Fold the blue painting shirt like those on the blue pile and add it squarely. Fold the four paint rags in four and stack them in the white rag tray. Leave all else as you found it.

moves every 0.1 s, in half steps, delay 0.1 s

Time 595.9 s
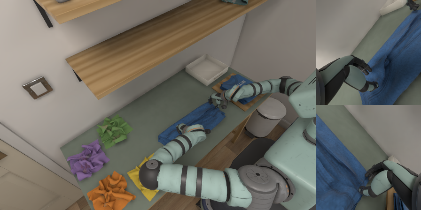C551 R569723425500600500438500579028t513519604i518560605m503560605e657683422 L517716371498600503550503414030t513482605i518439605m503439605e483646296

L501486498
hold
hold
hold
hold
R495494493500496500500 L500496503500504500500
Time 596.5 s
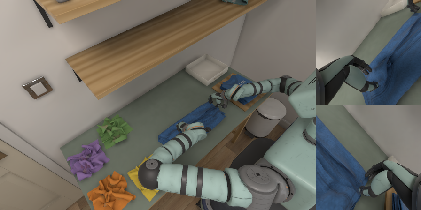C551 R569723425500600500438500579028t513519604i518560605m503560605e657683422 L517714371498600503550503414030t513482605i518439605m503439605e483645296

R489488488500492500500 L501494508500510500500
R483484486500488500500 L498492514500518500500
R479480482500486500500 L497492519498522499500
R475476477500484500500 L496490523497526500500e500482506
R474474475500482500500 L495490525497528500500e502480510
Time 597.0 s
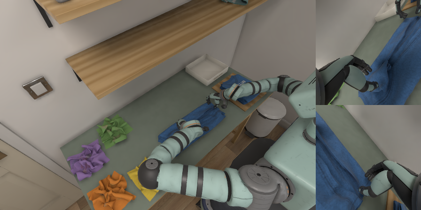C551 R564718421500600500429500571028t513519604i518560605m503560605e653682423 L516712376499600501534502406030t513482605i518439605m503439605e483642296

R474476478499482502500 L496490523498526499500
R477478481499484502500 L498490522498524499500
R483482483500486500500 L499490517498518499500
R487486487502490501500 L499492510500512500500
hold
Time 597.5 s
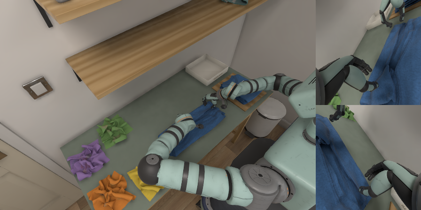C551 R558714416500600500420500560028t513519604i518560605m503560605e648680424 L515711381500600500515500401030t513482605i518439605m503439605e484639298

L503496500500502500500
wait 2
L501498498
hold
L501498498
L501500498
hold
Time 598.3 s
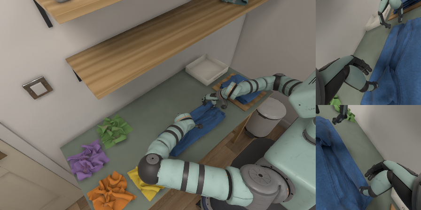C551 R558714416500600500420500560028t513519604i518560605m503560605e648680424 L515711381500600500514500401030t513482605i518439605m503439605e484639298

hold
hold
B499501497
B498504490
B497509479
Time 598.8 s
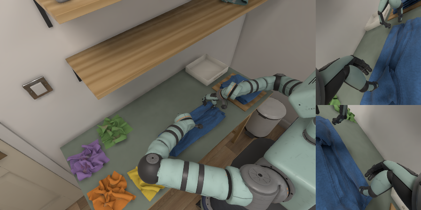C551 R559714416499600500421500561028t513519604i518560605m503560605e649680423 L515711382500600500513500401030t513482605i518439605m503439605e483639299

B496514467
B495518457
R498496496 B494522448
B493526440
B492528434
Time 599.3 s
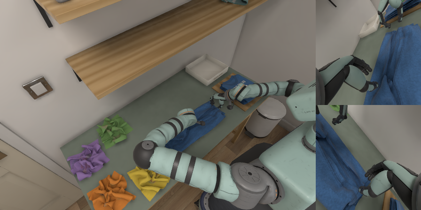C551 R573714415499600500433500574028t513519604i518560605m503560605e662680406 L524711390500600500495500400030t513482605i518439605m503439605e477639314

B492530428
B492532425
B491532424
B491532424
B492531425
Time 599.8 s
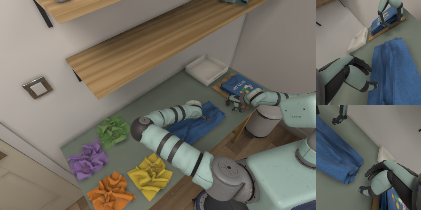C551 R594714409500600500457500590028t513519604i518560605m503560605e677680375 L540711399500600500467500405030t513482605i518439605m503439605e474639339

B492530429
B492528435
B493525442
B494521450
B495517459
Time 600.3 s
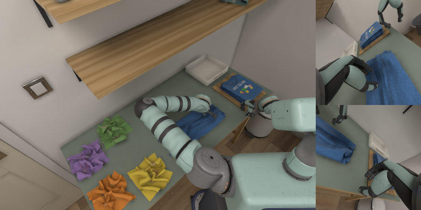C551 R609714400500600500479500598028t513519604i518560605m503560605e683680347 L554711403500600500446500416030t513482605i518439605m503439605e476639360

B496512469
B498508481
B499504492
hold
hold
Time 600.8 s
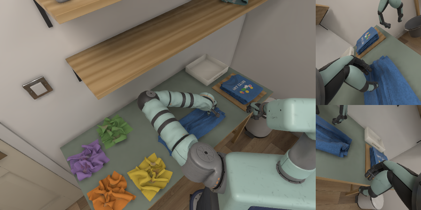C551 R613714397500600500486500599028t513519604i518560605m503560605e683680339 L559711403500600500440500420030t513482605i518439605m503439605e478639366

hold
R493496499500496500500t500499500i500501500m500501500 L500496506500504500500
R480496502500492500500 L500498516500508500500
R469498506500488500500 L501498527500514500500
R464498509500484500500 L503498534500518500500
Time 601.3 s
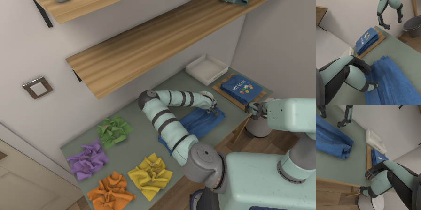C551 R610714398500600500480500598029t513519604i518561605m503560605e681680341 L559711407500600500435500424030t513482605i518439605m503439605e479639367

R458498509500480500500 L505500538500522500500
R455498510500480500500 L507500542500524500500
R454500511500480500500 L508500543501524498500
R454500511502478501500 L511502543503522500500
R457500511502478501500 L514502543503524500500
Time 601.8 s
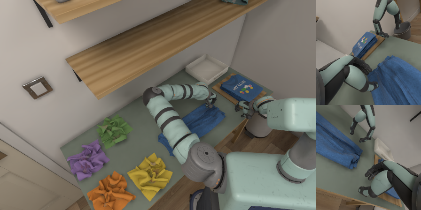C551 R597714401500600500461500592030t512518604i518561605m503561605e673681347 L561712419500600500421500439030t513482605i518439605m503439605e485638370

R460502511503478503500 L515504541502524501500
R458508512506478502500 L518510538500524503500
R460514511506480502500 L520516538498522506500
R464516509506482505500 L521522534498520506500
R470518508506484505500 L521526528499518507500
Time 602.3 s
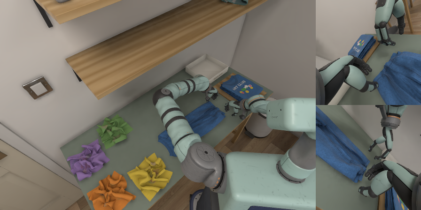C551 R586718405497600504444496583030t512518604i518561605m503561605e666682350 L565717431497600498409496458030t513482605i518439605m503439605e496648375

R478516505505488504500 L518522523500514506500
R485510503503492503500 L514514514500510503500
R492502501 L506506505500506503500
R497498497500498500500
R500496497
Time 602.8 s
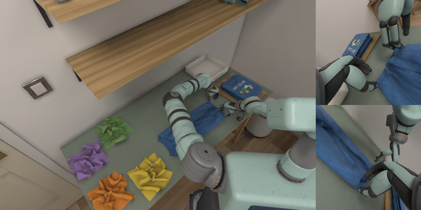C551 R582721406496600505438493578030t512518604i518561605m503561605e663684350 L568721435493600497406493466030t513482605i518439605m503439605e503653377

hold
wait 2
L501496498
L503494497
R501496498
L500496497
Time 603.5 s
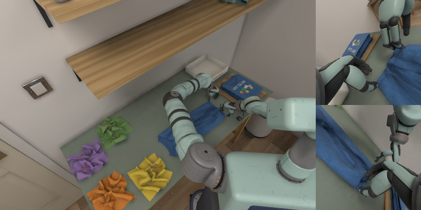C551 R582721406496600505438493578030t512518604i518561605m503561605e663684350 L568721435493600498406493466030t513482605i518439605m503439605e503653377

hold
hold
R500506497502492501500 L500506497
R498518496502484501500 L501518496
R497530495500476500500 L501530496
R495536493500470500500 L500536497e514524499
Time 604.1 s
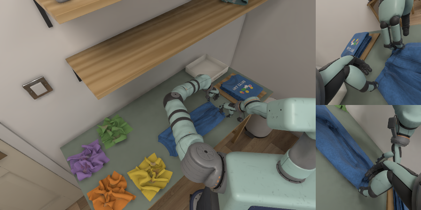C551 R581725406495600505430493571030t512518604i518561605m503561605e664684349 L568725435493600498406492466030t513482605i518439605m503439605e504656376

R497532495500474500500 L500532497e514520499
R498522496502482501500 L501522496e513518497
R498508496502490501500 L498508496
hold
Rm500501501
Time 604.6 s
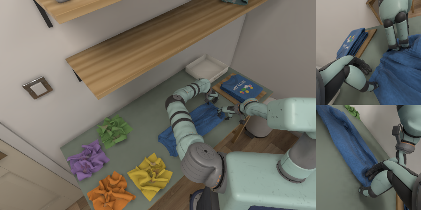C551 R581730405493600505420492559029t512518604i518561605m503560604e663685349 L568730434493600498406493466030t513482605i518439605m503439605e506659376

hold
Rt500502500i500498500m500499501 Lt500497500i500503500m500502500
Rt500504501i500496501m500496501 Lt500495500i500505500m500504500
R498502499t500504500i500496500 L498498496500500500500t500495500m500504500
R497502500t500504500i500495500m500495500 Lt500495500i500505500m500504500
Rt500505500i500494500m501495500 L497498497t500495500i500505500m500504500
R498502499m501495500 L497498497t500495500i500505500m500504501
